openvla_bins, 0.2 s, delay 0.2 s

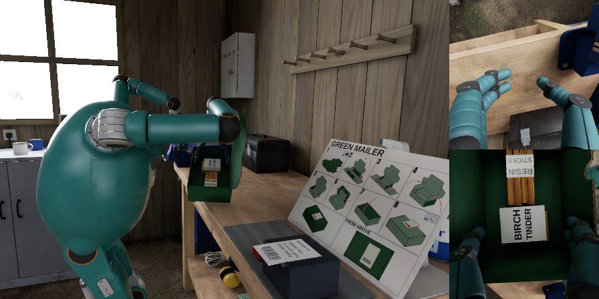R -53 44 1227, -8 97 22, -100 -7 -3, 125, tips 0 -71 146, 12 72 147, -12 72 147. L -216 -18 1550, 20 93 30, -7 -29 96, 39, tips 0 28 145, 12 -28 147, -12 -28 147. Base. Camera 375, 1 -99 -16

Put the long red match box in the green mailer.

121 127 87 137 181 152 255 128 128 128 128 128 128 128 128 128 128 128 128 128 128 128 79 128 128 128 128 128 128 128 128 128 128 128 128
